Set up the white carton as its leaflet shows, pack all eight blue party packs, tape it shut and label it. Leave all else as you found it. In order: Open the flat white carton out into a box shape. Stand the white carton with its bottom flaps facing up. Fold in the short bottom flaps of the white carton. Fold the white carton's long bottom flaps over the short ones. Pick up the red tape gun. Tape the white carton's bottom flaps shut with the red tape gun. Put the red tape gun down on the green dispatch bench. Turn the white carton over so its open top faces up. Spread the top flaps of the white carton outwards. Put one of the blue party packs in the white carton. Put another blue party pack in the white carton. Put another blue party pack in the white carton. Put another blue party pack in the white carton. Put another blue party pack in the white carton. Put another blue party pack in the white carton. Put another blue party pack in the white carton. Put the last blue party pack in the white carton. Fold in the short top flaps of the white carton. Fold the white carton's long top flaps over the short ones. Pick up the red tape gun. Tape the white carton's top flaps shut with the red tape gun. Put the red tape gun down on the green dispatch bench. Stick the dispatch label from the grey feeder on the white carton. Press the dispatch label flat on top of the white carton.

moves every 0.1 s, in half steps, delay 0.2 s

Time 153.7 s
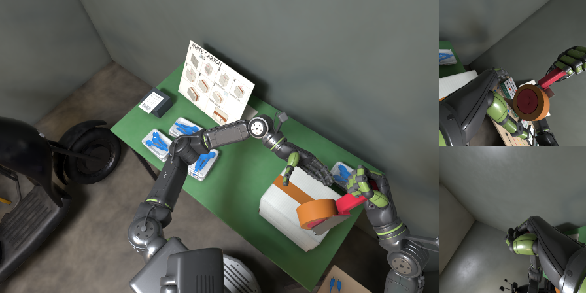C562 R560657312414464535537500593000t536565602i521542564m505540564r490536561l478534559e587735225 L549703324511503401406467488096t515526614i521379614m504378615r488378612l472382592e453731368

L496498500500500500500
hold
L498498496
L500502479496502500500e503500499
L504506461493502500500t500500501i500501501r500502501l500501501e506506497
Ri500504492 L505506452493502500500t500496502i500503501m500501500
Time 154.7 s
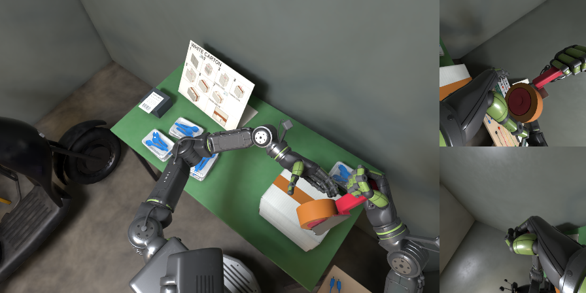C562 R560657312414464535537500593000t536565602i520542564m505540564r490536561l478534559e587735224 L551703315510495401406465493096t515524616i521381615m504379615r488379613l472383593e455733367

L500496465
L498496471
L497496477
hold
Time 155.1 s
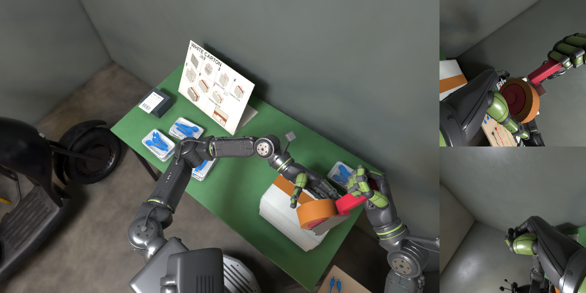C562 R560657312414464535537500593000t536565602i520542564m505540564r490536561l478534559e587735225 L552703306510494401406466493096t515526616i521381616m504380617r488379613l472383593e457733367

L496498495
Lt500499500i500502501m500501501l500502502
Lt500495502i500507504m500505503r500504503l500505504
Lt500495503l500505504
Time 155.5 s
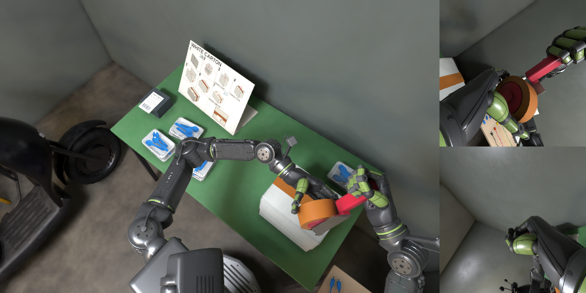C562 R560657312414464535537500593000t536565602i521542564m505540564r490536561l478534559e587735225 L552703303510494401406466493096t515526616i521381616m504380617r488379613l472384593e458732366

Rt498504497 Li500505503m500505503r500504503l500505504
Li500504503m500504503r500504503l500505504
Lt501498501i500504503m500504503r500504503l500505504
Lt501497501i500505503m500504503r500505503
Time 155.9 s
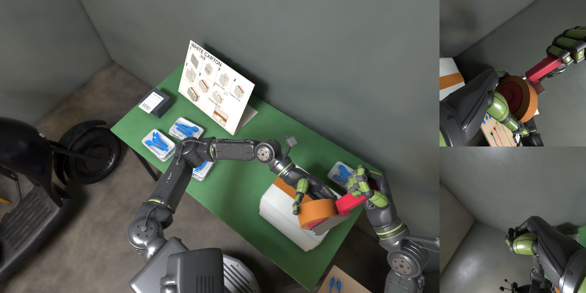C562 R560657312414464535537500593000t536566601i521542564m505540564r490536561l478534559e587735225 L552703303510494401406466493096t514522618i521387620m504385620r488384616l472389598e458733366

Lt500497501i500501500m500505503r500505503l500506504
Ri501504492 Lt500495503m500505503r500505503
Rt498503499 Lt500501500m500505502r500505502
Lt500501500m500505501r499506501l501503502
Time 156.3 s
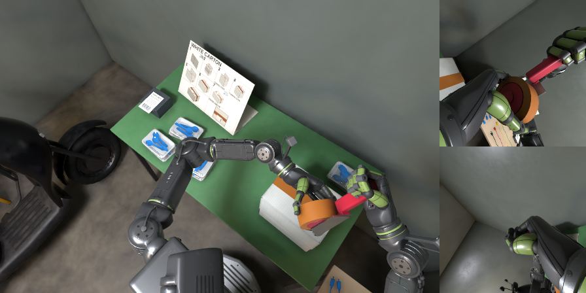C562 R560657312414463535537501593000t536566601i521542564m505540564r490536561l478534559e587734224 L552703304510494401406466493096t515519619i521389622m504391624r488389620l472396602e458733366

Lm500505500r499505501l501504502
Lm500505500r500506501
Lt500489503i500504501m500502500r500502500l500498499
Lt500474506i500512504m500505501
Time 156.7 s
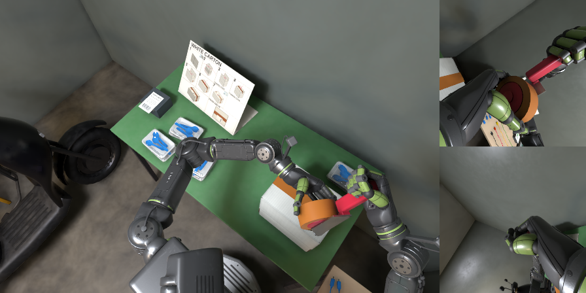C562 R560657312414464535537500593000t536565602i521542564m505540564r490536561l478534559e587734224 L552703303509494401406466493096t515520619i521388621m504396625r487396621l472401605e458733366

Rl499506486 Lt501462505i500518505m500510501
Lt501464504i500520505m500514502
Lt502467503m500516501
Rm500502495 Li499521505
Li499520505
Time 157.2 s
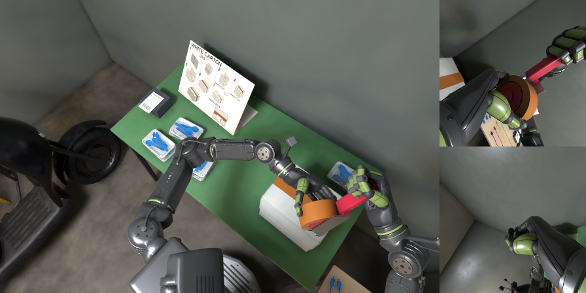C562 R560657312413464535537500593000t536565602i521542564m505540564r490536561l477534559e587734225 L552703303509494401406466493096t514510622i521391622m504394625r487397621l472398604e458733366

Lt502469503m500517501
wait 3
L498498499i499522505r500504501
hold
Rl500506485
hold
Rm501502496
hold
Rr499505488
Lt502469502m499520501
Rt499503498
Rt499500500i500500499m500500499r500501498l501500499
Rt501501500i500499504m500499501
Rt512510496i501505532m499499521r500499504l501501499 Lt502471503i498524506r501505501
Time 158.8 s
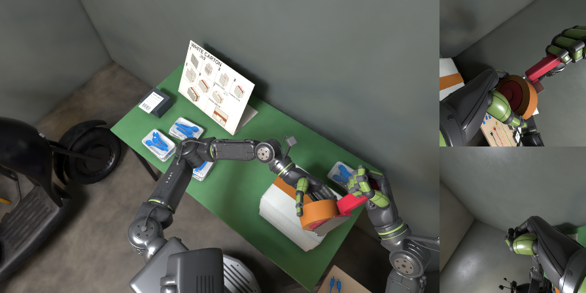C562 R560657312413465534537500593000t536565602i521542564m506540564r490536561l478534559e587734225 L552703303509494401406467494096t515510623i521390621m504392625r487397621l472398604e458733366

Rt520522488i504545553m499528554r499507533l499503515
Rt520532478i504590537m499585554r495549558l491529541
Rt508536471i501593505m499608521r493604534l482569536
Rt497525478i506562479m500588485r494598507l483585509
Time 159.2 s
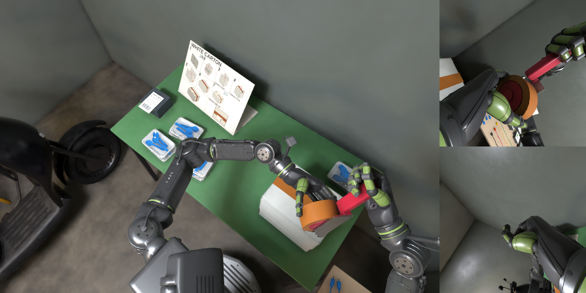C562 R560657312413465534537499593000t554573600i520560610m505547604r490535581l477534569e587735225 L552702303509494401406467494096t514511623i521390621m504392625r487397621l472398604e458733366

Rt493513488i502515490m500530486l490555493
R491500499t495505496m500506495l500518491
Rt499501500i499480511m500488507l501502497 Lt505471503i500524506
Rt502498502i498460509m500468510r501482509l503493503
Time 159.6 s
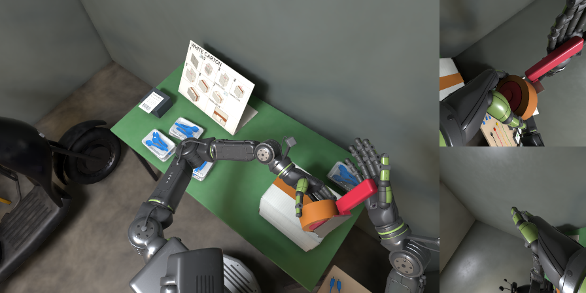C562 R560657312413464534537499593024t559602574i526638603m504645610r483638604l459615593e587735225 L552703303509494401406467493096t512511623i520390621m504392625r487397621l472398604e458733366

Rt505495504i498453500m500450504r503457510l505475505 Lt506472503
Rt503496503i499465495m500456497r503451504l507463503
Rt501497503m500471491r502463495l505466495
Rt500498502i500494497r501481494l503480494 Lt507472503r500506501
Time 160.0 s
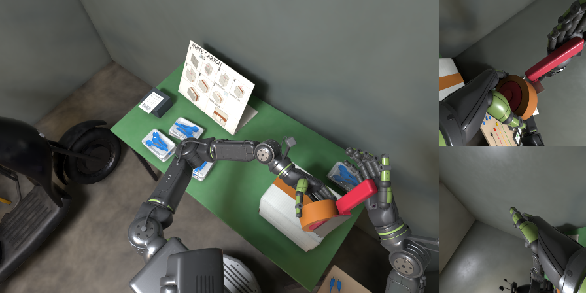C562 R560657312413464534537499593000t563599577i523588609m504597617r486600614l465590599e587734225 L552703303509494401406467493096t512511623i521390621m504392625r487397621l472398604e457733366

Rt502498502i500496497l501492496
Rt502497502r500494497l501496498
Rl501498498 Lt508473503i498525506r500505501
Rt501498502
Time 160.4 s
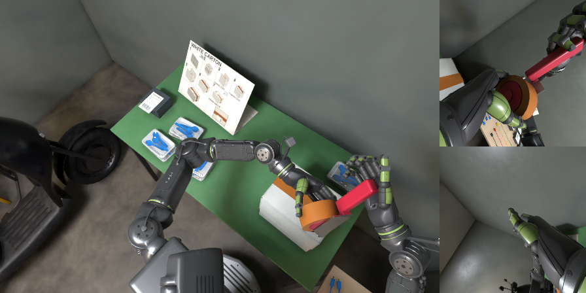C562 R560657312413464535537500593000t564596579i523581606m505585611r487581608l468571593e587734225 L552703303509494401406467493096t513511623i521390621m504393625r487397621l472398604e457733366

R501504503t501499501
R517508503
R534514506t499500500
R547518507t499501499
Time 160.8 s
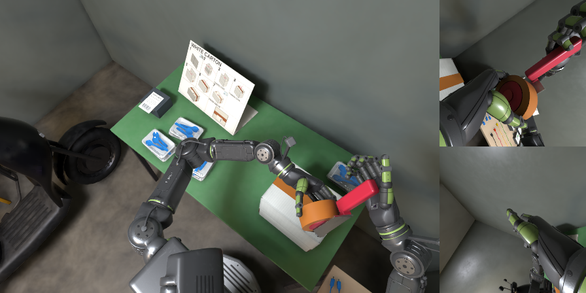C562 R561657312413464535537500593000t566594581i523580605m505585611r487578605l469569591e587735225 L552703303510494401406467493096t516511623i520390621m504393625r487398622l472398604e457733366

R546516508 L495500513507498500500t498473502i501526506r501501501
R537512508 L491512534516494496500t495473502
R532512505 L487526562528490491500t494473502m501520501r502502501
R533514499499502502500 L484538583539488488500t493474502i501524506r502505501
